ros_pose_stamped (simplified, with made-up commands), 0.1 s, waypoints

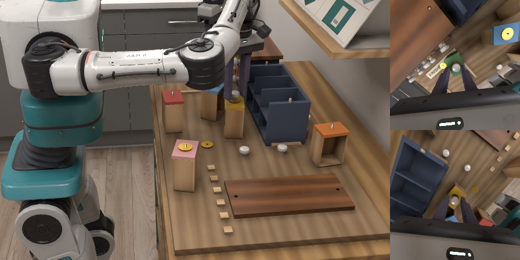R 484 -38 143, 0 0 -100, -93 -38 0, 35. L 472 246 140, 1 0 -100, -56 -83 0, 35. Base. Camera 209 -1181 724, 13 85 -51, 99 -14 2
right_pose: {position: {x: 0.4844, y: -0.0378, z: 0.1430}, orientation: {x: -0.831, y: 0.557, z: 0.001, w: 0.001}}
right_gripper: {position: 0.0349}
left_pose: {position: {x: 0.4716, y: 0.2457, z: 0.1399}, orientation: {x: 0.956, y: -0.294, z: 0.004, w: 0.001}}
left_gripper: {position: 0.0349}
base: {forward: 0.0000, left: 0.0000, turn_left: 0.000}

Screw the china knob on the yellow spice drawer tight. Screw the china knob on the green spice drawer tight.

right_pose: {position: {x: 0.4843, y: -0.0380, z: 0.1427}, orientation: {x: -0.857, y: 0.516, z: 0.002, w: 0.001}}
left_pose: {position: {x: 0.4717, y: 0.2457, z: 0.1409}, orientation: {x: 0.975, y: -0.222, z: -0.001, w: 0.002}}
base: {forward: 0.0000, left: 0.0000, turn_left: 0.001}
